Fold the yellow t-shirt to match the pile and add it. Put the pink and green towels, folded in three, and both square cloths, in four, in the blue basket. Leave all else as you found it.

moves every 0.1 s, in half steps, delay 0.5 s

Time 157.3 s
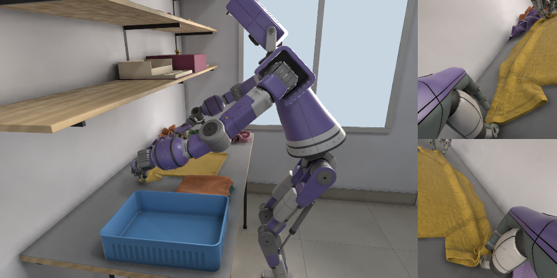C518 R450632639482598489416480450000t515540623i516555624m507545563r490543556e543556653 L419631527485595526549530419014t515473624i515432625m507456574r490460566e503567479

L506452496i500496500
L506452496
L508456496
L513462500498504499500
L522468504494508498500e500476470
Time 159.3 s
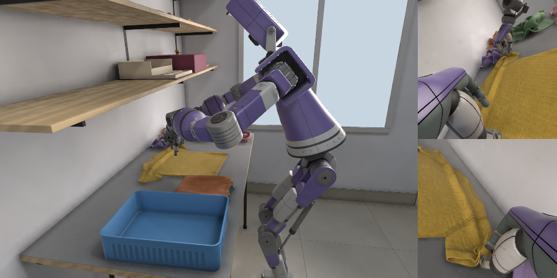C518 R450632639482598489416480450000t515540623i516555624m507545563r490543556e543556653 L461601544493599513536514408026t515482624i515425625m507456574r490460566e510554452

L575486540493508495500i500499500
L568486537492508497500
L558488534492508497500
L547488528493508495500
L539490520493508495500
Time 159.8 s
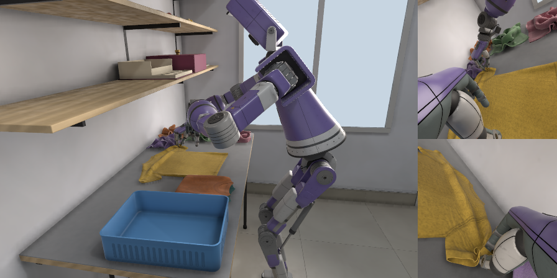C518 R450632639483598489416480450000t515540623i516555624m507545563r490543556e543556653 L484596556497600507530508405026t515482624i515425625m507456574r490460566e507555457

L523494513
L509498505
hold
hold
hold
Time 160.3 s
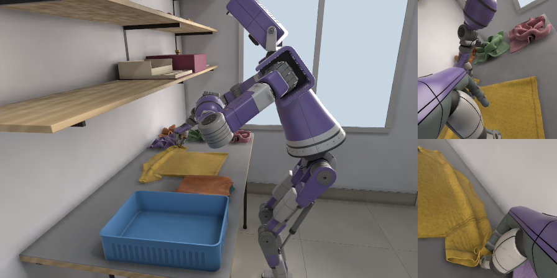C518 R450632639482598489416480450000t515540623i516555624m507545563r490543556e543556653 L499593564500600500524500403027t515482624i515424625m507456574r490460566e502558467

hold
R499500502
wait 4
R501500503t502512496i502488496m500500501r500500501
Rt501504498i501495498m500499505r500498504
R503498503t500494501i499505501m500499509r500498508
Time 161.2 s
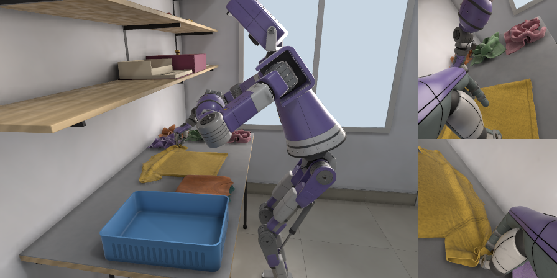C518 R450632639482598489416480450000t515540623i516555624m507545563r490543556e543556653 L500593565501600500523500403027t515482624i515424625m507456574r490460566e502558468

Rt500494501m500499506r500500507
R502498501t500487501i498512501r500499506
Rm500500502
Rt500493500
Ri500502500m500500502
Rm499500502
hold
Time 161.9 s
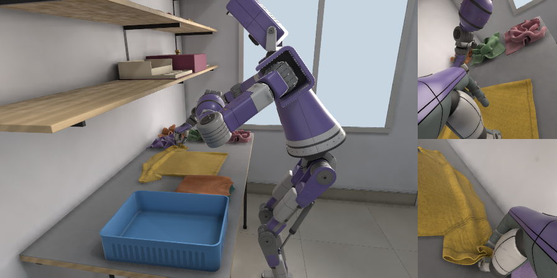C518 R451631640482598490416480450002t515535624i516559625m507544571r490542563e543556654 L500593565501600500523500403027t515482624i515424625m507456574r490460566e502558468

Rm500500501
R502498501t500499500i500502500
R504484501
R508466503t500497500i500503500
R509454503
R512452502t501497500i500503500e515458529
R512456502e515462524
R513468498 L499502497500502500500
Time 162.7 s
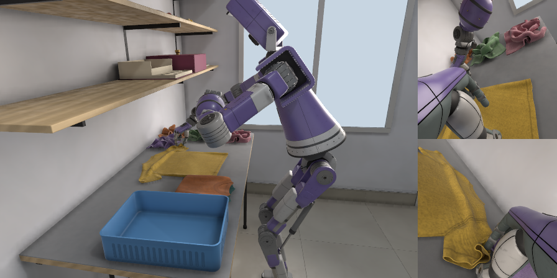C518 R451631640483598490416480449015t515525624i515568625m506544574r490540566e544555655 L500593565501600500523500403027t515482624i515424625m507456574r490460566e502558467

R517478493501494498500t500499500 L499506491500506500500
R523488489503488497500 L499510485500508500500t500499500
R531492484503486497500 L499512478500510500500t500500501i500501500
R540494478503486497500 L498512476500510500500t500499500i499500500
R548494473503486497500 L499514474500510500500i500501500
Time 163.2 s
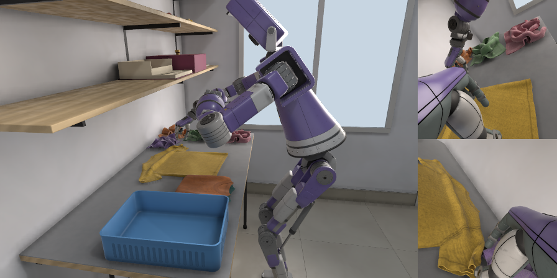C518 R454619640482598490416480450021t515522624i515572625m507544574r490540566e549546661 L500593565501600500523500403027t515482624i515424625m507456574r490460566e502558467

R554494468504486495500 L497514471500510500500i500500501
R560494464504486495500 L497516467500510500500i500501500
R564494459501486496500e530474517 L497516467500512500500
R568494458501486496500e533476516 L497516467500512500500i500502500
R571494457504486495500 L497516467499510502500t500499500i500501500
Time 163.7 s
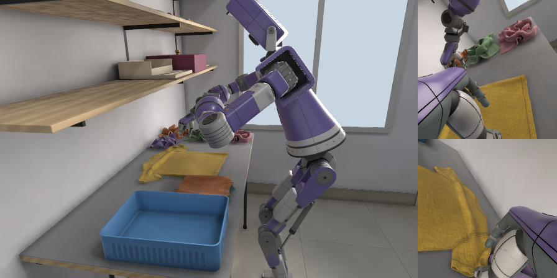C518 R462616636486599491421483440021t515521624i515572625m507544574r490540566e554542665 L499596560501600500515500401026t515481625i515424625m507456574r490460566e505557461

R571496455504486495500 L497518467499510502500t500495499i500505499r500500499
R572498453503486497500t500501500i500499500 L498518465500510500500t500499500i500501500r499500500
R570498453503486497500 L498518465500510500500r500500501
R570496453502486494500 L499520468500510500500t500501500i500499500r500500501
R567496456502486494500 L498520470500512500500
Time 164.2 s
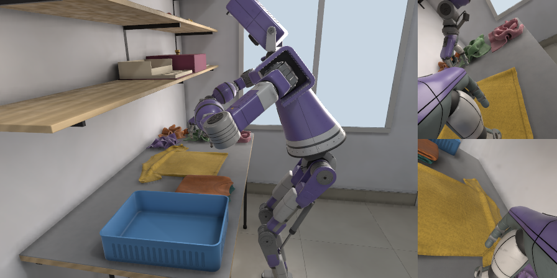C518 R479615626490599493429487431021t515521624i515572625m507544574r490540566e563537669 L499600551500600500505500400025t515481624i515426626m507456574r490460566e509554453

R564498459504486495500 L499520472500512500500i500501500
R559500460504486495500 L499520474498510499500t500495500i500505500r500500499
R553500464503486497500 L498520476500510500500t500499500i500501500
R545498469503486497500e504494501 L499520478500510500500t500496500i500504500
R537498475504486495500 L500520481500510500500t500501500i500499500
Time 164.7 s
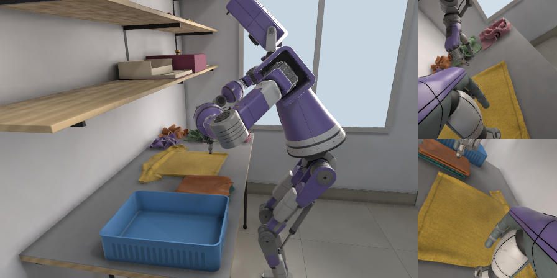C518 R498614614494600495438492422020t515522624i515571625m507544574r490540566e571534671 L498605542500600500495500400022t515479624i515427625m507456574r490460567e514551447

R526500480504486495500 L501520485500512500500
R521502484501486496500 L501520490500510500500
R512506490501486498500 L502522494500510500500
R507514492501488498500 L502524494500508500500
R504524495501488498500t500504499i500495499 L501526496498508499500t500496499i500505499e496502505
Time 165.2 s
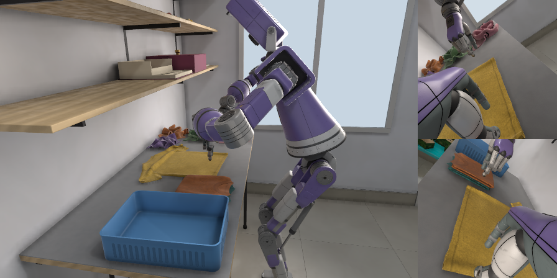C518 R513613605497600498449497414020t515522624i515571625m507544574r490540566e573533672 L498610536500600500485500401018t515476624i515430625m507456574r490460566e517551444

R503528497500488500500t500501500i500499500 L503526497500508500500t500499500i500501500
R503526497500488500500t500504499i500496499 L503522499500508500500t500496500i500504500
R503522497500488500500t500499501i500502501 L503520499500506500500t500502501i500498501
R501514498 L501510498500504500500
Li500498500
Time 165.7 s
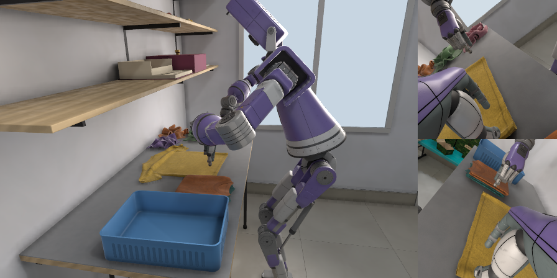C518 R517615601500600500459500409020t515522624i515571625m507544574r490540566e571534671 L498616534500600500476500403019t515477624i515429625m507456574r490460566e517552444

L500500500t500501500
hold
L500502500
R501510503500498500500 L501512504
R501522503 L502522507
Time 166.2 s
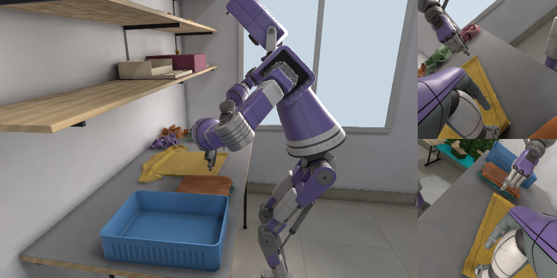C518 R517621601500600500468500405018t515524624i515571626m507544574r490540566e568536670 L499621533500600500471500404018t515476624i515430626m507456574r490460566e517553445

R502530505500496500500 L503530510
R502530505 L502532511
R501528503500496500500 L501530509
R499524502 L502524507
R499520502 L501518503
R500514500 L502514501
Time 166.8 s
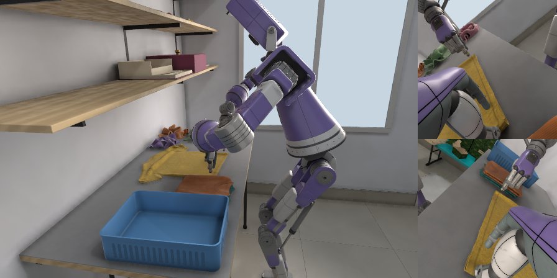C518 R518625602500600500469500405019t515523625i515571626m507544574r490540566e567538670 L499625534500600500471500404019t515477624i515430625m507456574r490460566e516556447

R500510500 L500512500
R500510500 L500510500
R500508500 L500508500
R500506500 L500506500
hold
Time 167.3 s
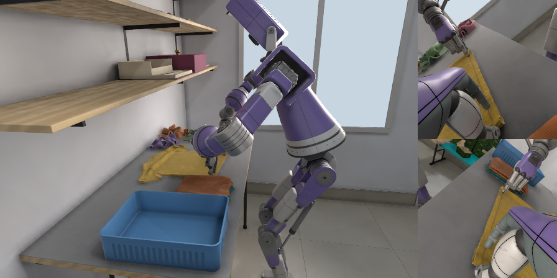C518 R518631602500600500471500404019t515523625i515571626m507544574r490540566e565541669 L500631536500600500471500404019t515477624i515430625m507456574r490460566e516559449

hold
Rt500502499i500498499 Lt500498500i499502500
Rt500507499i500493499m500500499 Lt500494499i500505499
Rt501512497i501488497m500500497r500500497 Lt501487497i501511497m500500497r500500497
Rt501516496i502483496 L498502499497500501500t501483496i502517496
Rt501514496i502486496m500500497r500500497 Lm500500497r500500497
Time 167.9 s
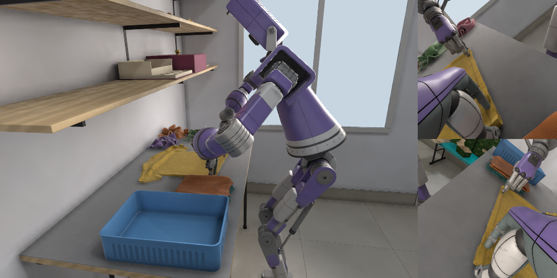C518 R518632602500600500471500404019t515523625i515570626m507544574r490540566e565541668 L500633536500600501471501404019t515477624i515430625m507456574r490460566e516560450

Rm500500497r500500497 Lt501491498m500500497r500500497
R500500500t500505499m500500497 Lt501494499i501506499m500500497
Rt500506499i501493498m500500497r500500497 Lt500493498i501507498m500500497r500500497
Rt500507498m500500497r500501497 Lt501492497i502509497m500500497r500499497
Rt500508498i501491498m500500497 Lt501491497i502510497m500500497
Ri501490497m500500497r500501498 Lm500500497r500499498
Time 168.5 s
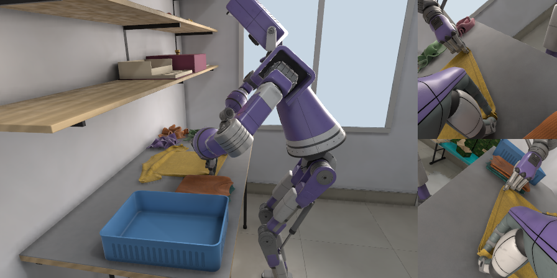C518 R518633602500600500471500404000t516539621i517556622m507544570r490540562e565542668 L499633536500600500471499404000t516461621i516444622m507456570r490460562e516560450

R500502500t500509497m500500497r500501498 Lm500500497r500499498
Rt501510497i502489496m500501498 Lt500490497i501511496m500499498
Rr500501499 Lr500499499
Lt501489497r500499499
Rt501511496 Lt501489496
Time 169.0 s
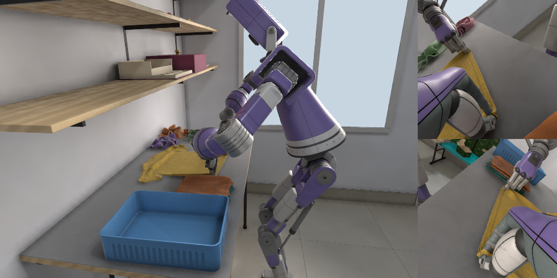C518 R518633602500600500471500404000t516540622i517555623m507544566r490541558e565542668 L499633536499600500471499404000t516461622i517444623m507456566r490459558e516560450

Ri502488496 L500502500i502512496
Lt501489496
Rt501512496
Lt501488496i502513495
Ri502488495
Rt501513495i502487495
R504498501 L501500498t501487495
R508492503 L504494495
R509490503 L505490491
R511488504 L507488492
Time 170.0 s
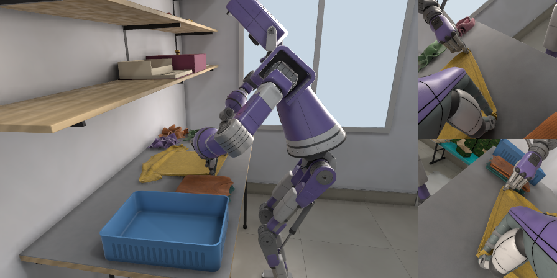C518 R518633602500600500471500404000t516539623i517555624m507545563r490543556e565542668 L500633536500600500471499404000t516460623i516445624m507455563r490457556e516560450

R514492503 L511490493
R516496502 L513496494
R520500499 L517500493
R523500495 L522500493
R527500495 L525500490
R531500496 L529500489
